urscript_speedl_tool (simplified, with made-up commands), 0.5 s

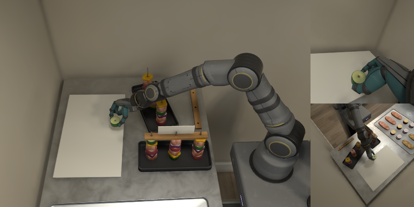R -137 987 791, -36 87 -35, -70 0 72, 20, tips 13 16 104, 13 60 105, 6 37 57. Base. Camera 1055, 1 75 66, 100 -1 0

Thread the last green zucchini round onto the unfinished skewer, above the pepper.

speedl(in_tool([-0.105, 0.050, -0.197, -0.01, 0.00, 0.01]), a=5)
rq_move(241)
set_thumb([0.000, 0.000, 0.000])
set_index([0.000, 0.000, 0.000])
set_middle([0.000, 0.000, -0.006])
set_base([0.000, 0.000, 0.000])
